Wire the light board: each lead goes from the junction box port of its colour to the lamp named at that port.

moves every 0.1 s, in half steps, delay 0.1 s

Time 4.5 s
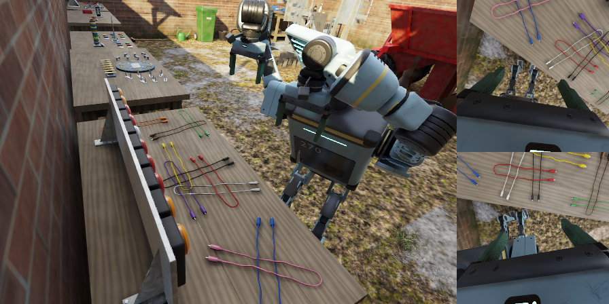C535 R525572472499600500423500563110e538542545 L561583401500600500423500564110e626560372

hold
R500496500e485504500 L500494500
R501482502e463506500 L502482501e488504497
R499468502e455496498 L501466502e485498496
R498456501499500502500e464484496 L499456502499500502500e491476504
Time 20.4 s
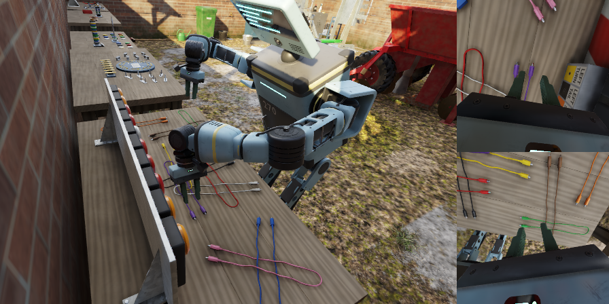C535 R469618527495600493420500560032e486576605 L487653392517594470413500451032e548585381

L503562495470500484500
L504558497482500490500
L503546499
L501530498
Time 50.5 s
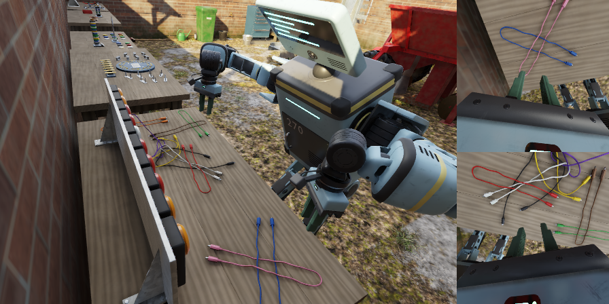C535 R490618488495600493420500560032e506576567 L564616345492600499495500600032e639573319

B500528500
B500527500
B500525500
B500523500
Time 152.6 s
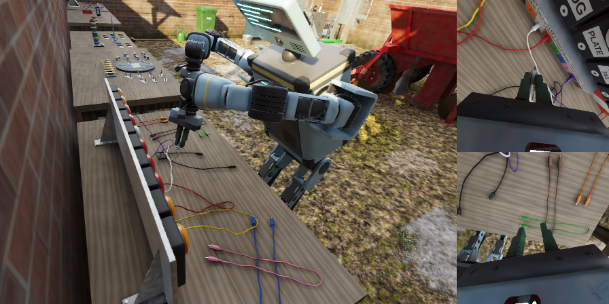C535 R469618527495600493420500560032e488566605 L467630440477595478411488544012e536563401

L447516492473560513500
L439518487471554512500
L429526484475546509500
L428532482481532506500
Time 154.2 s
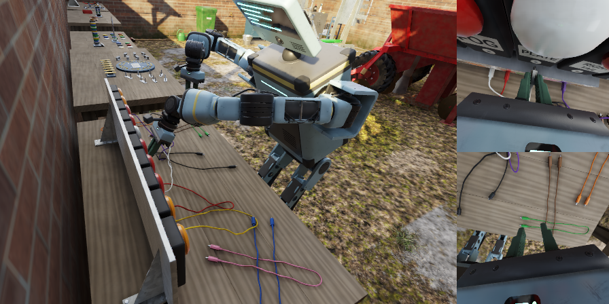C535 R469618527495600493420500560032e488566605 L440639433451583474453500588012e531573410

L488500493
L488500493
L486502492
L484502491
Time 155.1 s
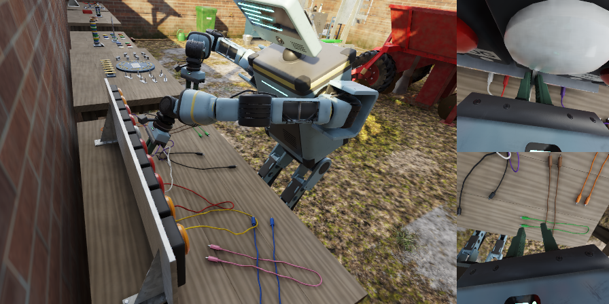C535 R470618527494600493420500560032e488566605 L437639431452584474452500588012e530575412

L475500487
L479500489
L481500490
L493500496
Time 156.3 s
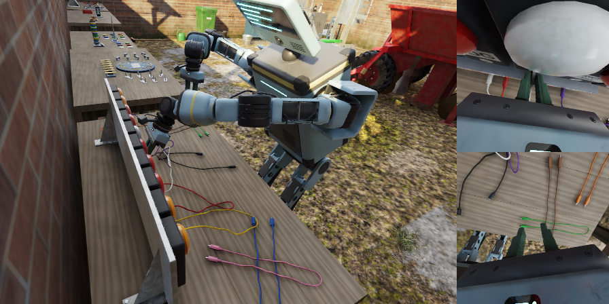C535 R469618527495600493420500560032e488566605 L436639431451583474453500588017e530575411

L501500498
L503498499
L518476510
L537450520
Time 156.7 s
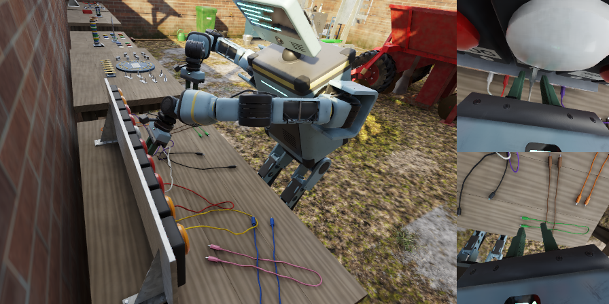C535 R469618527495600493420500560032e488566605 L437638432451583474453500588032e530574411

L558436527507490499500
L571436529516478500500
L572446530523466499500
L571460529529456497500e519462481
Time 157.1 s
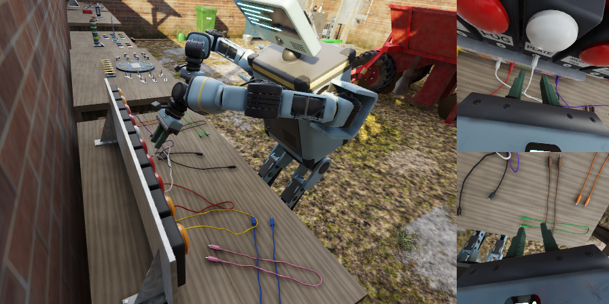C535 R469618527495600493420500560032e488566605 L449626437452584475446495584032e535563405

L565472526531450497500
L562480524531446494500
L557490522531444494500
L553492520528442495500
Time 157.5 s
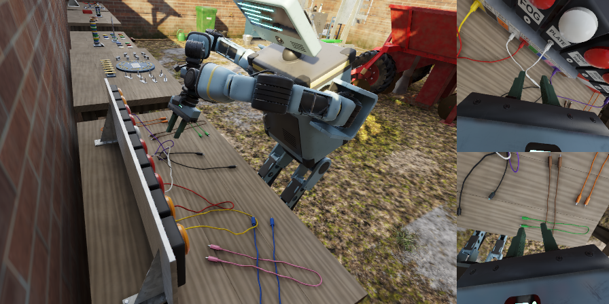C535 R469618527495600493420500560032e488566605 L464619443463590479420480556032e538557401

L551496519526442494500
L550500518524442493500
L550504518523440492500e506496494
L548506517521440491500
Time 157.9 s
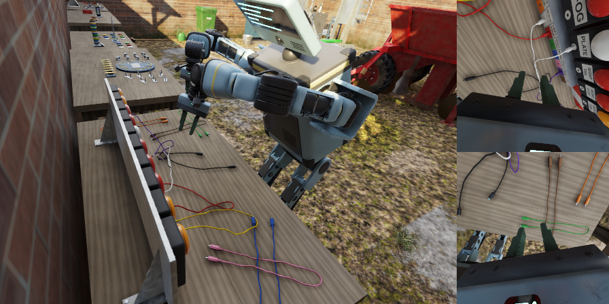C535 R469618527495600493420500560032e488566605 L475618447475595484403477511032e540557398

L546508516519438490500
L546510516517438489500
L544512515516438488500
L544516515514438487500
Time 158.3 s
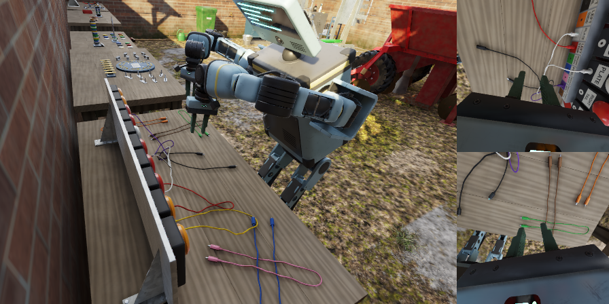C535 R469618527495600493420500560032e488566605 L486620451488599490408485463032e541557397

L544518515509438487500e502500496
L546520516508438486500e501498498
L545522518506438485500
L544528515504438484500
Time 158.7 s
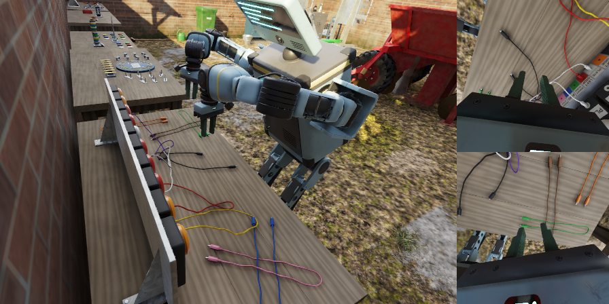C535 R469618527495600493420500560032e488565605 L496624455501600496435497424032e541558396

L544528515502438483500
L547532514501438482500
L549540515499440481500e499508497
L548546517496442482500e495514502
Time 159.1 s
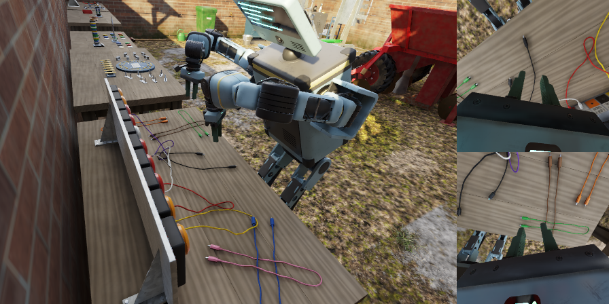C535 R469618527495600493420500560032e488566605 L506630458515599501477505403032e541561395

L550554518495448484500e493524501
L548562517495454484500e493526501
L540558515497468489500
L533556511498482492500
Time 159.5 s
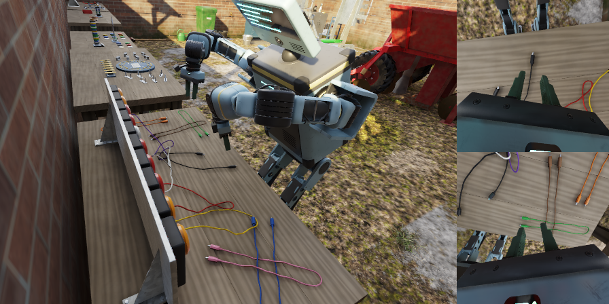C535 R469618527494600493420500560032e488566606 L516642462526596507518502402032e540565395

L518534505
L504510502500498500500
hold
hold
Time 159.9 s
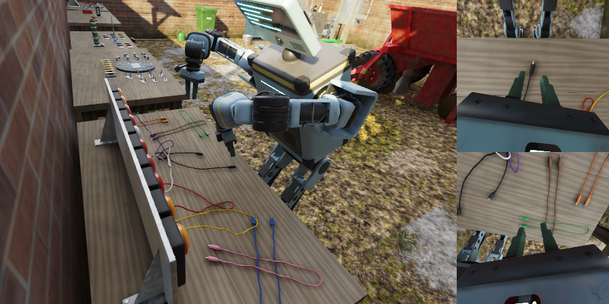C535 R469618527495600493420500560032e488566605 L521650463528596508527500404032e539569395

hold
L505522498505502482500
L510546499510502465500
L509562500509502462500
L504564500508502468500
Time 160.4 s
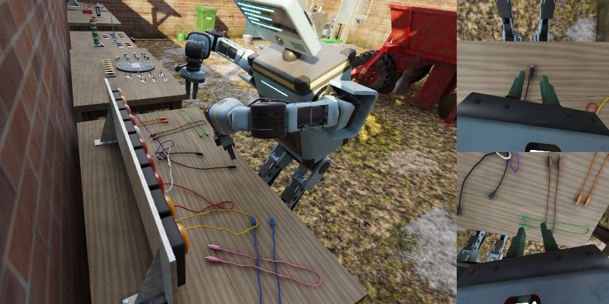C535 R469618527495600493420500560032e488566605 L522655463541591511526500403032e537576396

L504558500505500482500
L503546499501500494500
L501530498
L500516500
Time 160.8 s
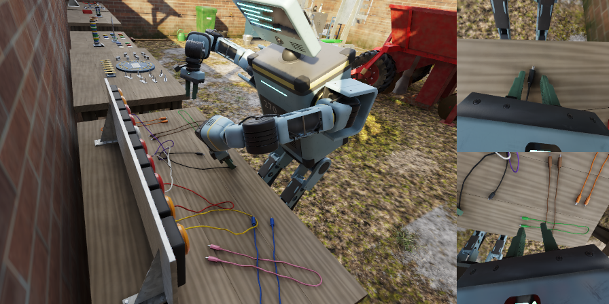C535 R469618527495600493420500560032e488566605 L522667463554583514525500403032e535589400

L500506500
hold
hold
L500502500500500500468
hold
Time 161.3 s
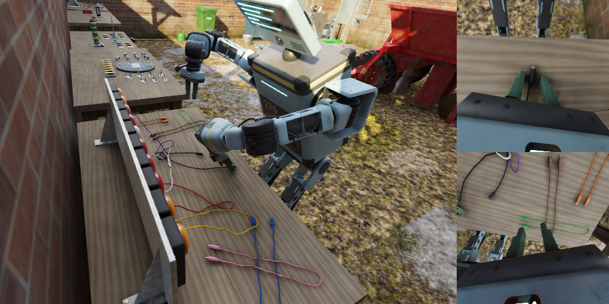C535 R469618527495600493420500560032e488566605 L523669463554583514525500403032e535590400

hold
hold
hold
hold
L499484497501500503500
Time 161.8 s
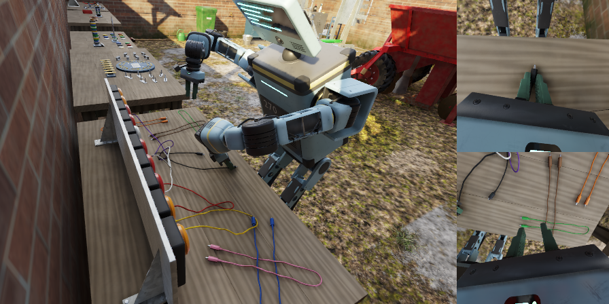C535 R469618527495600493420500560032e488566605 L522669463555583514525500403012e535590400

L493452492501502503500
L485420481503510506500
L482406470509520512500
L480408462513534518500
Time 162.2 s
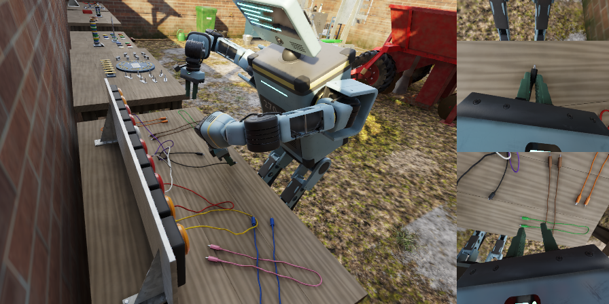C535 R469618527495600493420500560032e488566605 L521659461552584513522502402012e536584397

L475422457517544523500
L474438456518552526500
L475452457514556528500
L475462459513558527500e525466475
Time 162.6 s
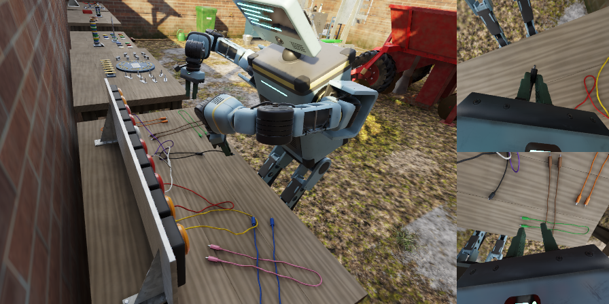C535 R469618527495600493420500560032e488566605 L516642452541591509489515402012e542573389

L475468459511560526500e525474475
L475474459509560525500e525484475
L475478459505562525500
L473482458503564524500
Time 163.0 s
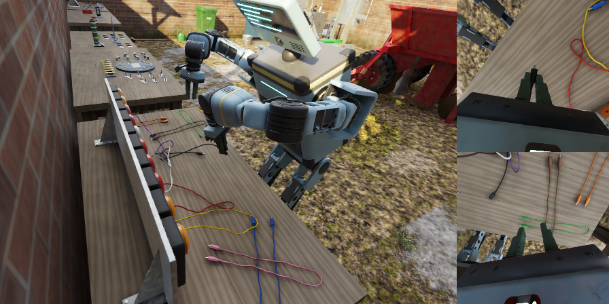C535 R469618527495600493420500560032e488566605 L510634442524597502444516419012e547568384

L475488459499564522500
L475490459496562520500
L475492459494564519500
L473498458491564520500
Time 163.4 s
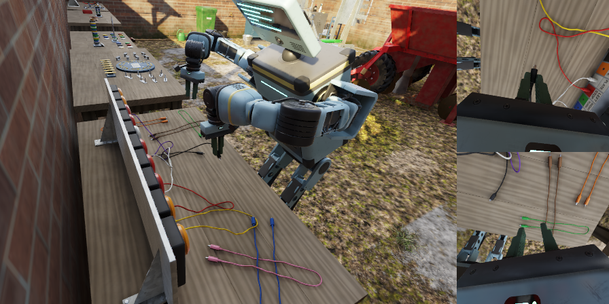C535 R469618527495600493420500560032e488566605 L505631433506600494411503455012e553566379

L474500456488564518500e524494481
L472504455484564516500e523494483
L471506457482564516500e524500481
L469510456481562515500e524504481
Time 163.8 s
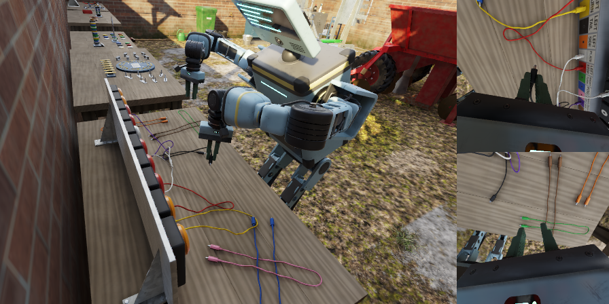C535 R469618527495600493420500560032e488566605 L499631423487598487401488504012e558566375

L468516453477560513500e520506484
L467520452474560513500e519506485
L465526451471558512500
L473532453469556511500
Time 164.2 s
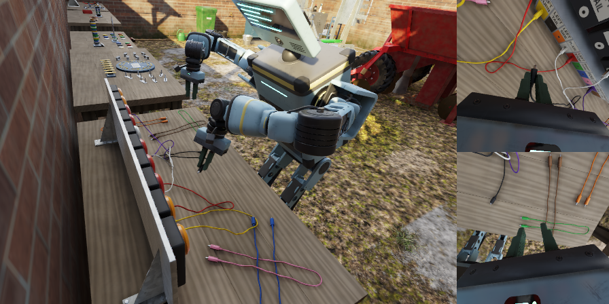C535 R469618527495600493420500560032e488566605 L491634413470593481415483551012e562567371

L488546459468554508500
L497564464471548507500
L498586467477536505500
L478588461484522505500
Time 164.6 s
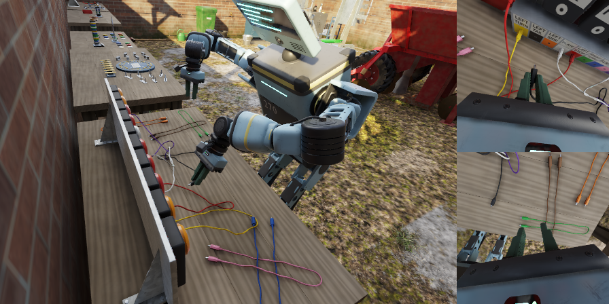C535 R469618527495600493420500560032e488566605 L487645403455586475444494583012e566572368

L444570452492510502500
L428548452e466522520
L432528461
L453514474
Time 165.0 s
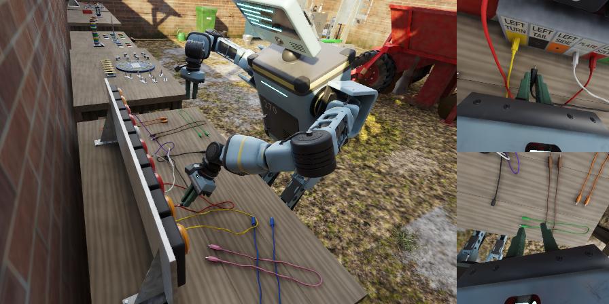C535 R469618527495600493420500560032e488566605 L477661394451583473453500588012e562580370

L479504489
hold
L500498500
hold
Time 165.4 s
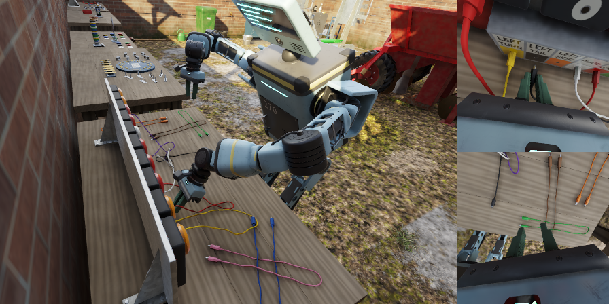C535 R469618527495600493420500560032e488566605 L471662390450583473453500588012e559582372

hold
L490500493
L483500486501500498500
L482500488
L484500491
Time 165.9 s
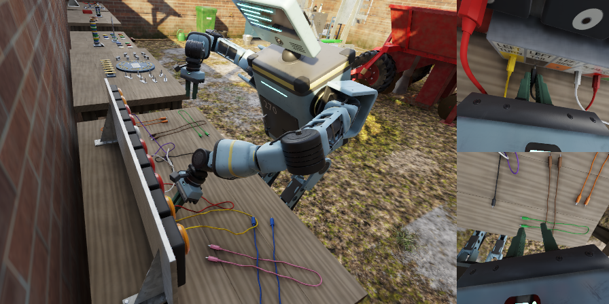C535 R469618527495600493420500560032e488566605 L469662388451583474453500588012e558582373

L488500493
L486500492
L481500490
L480500487
